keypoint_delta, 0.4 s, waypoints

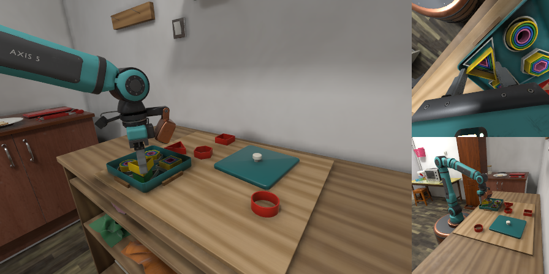R -198 263 523, 0 100 -1, -37 1 93, 62. Base. Camera 340, -2 34 94, 100 5 0

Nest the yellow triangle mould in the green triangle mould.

R499517501499500503503500494 B500500500
